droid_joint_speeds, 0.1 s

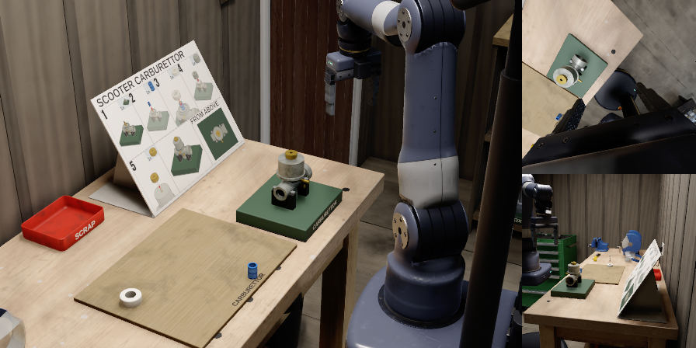R joints 53 17 80 0 82 -11, 307 -324 260, 0 0 -100, -66 -75 0, 95. Torso joints 526. Base. Camera -122 1259 1017, 33 -80 -50, -93 -38 0

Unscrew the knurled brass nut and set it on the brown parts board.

[-0.18, 0.02, 0.05, 0.00, -0.07, 1.67, 0.18, 0.000, 0.000, 0.000, 0.00]
